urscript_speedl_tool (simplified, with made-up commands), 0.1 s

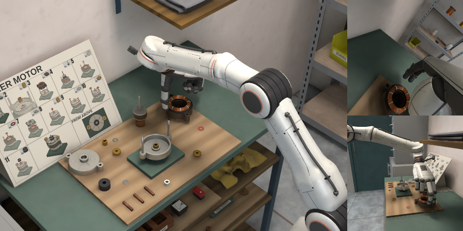R 41 1240 1472, 1 100 0, 69 -1 72, 109, tips 21 1 177, 33 131 178, 9 132 178, -14 57 94, -31 55 85. Camera 1325, 1 67 74, 100 -2 0

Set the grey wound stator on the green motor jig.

speedl(in_tool([-0.005, -0.006, 0.020, 0.00, 0.00, 0.00]), a=5)
rq_move(51)
set_thumb([0.000, 0.000, 0.000])
set_index([0.000, 0.000, 0.000])
set_middle([0.000, 0.000, 0.000])
set_ring([0.000, 0.000, 0.000])
set_little([0.000, 0.000, 0.000])
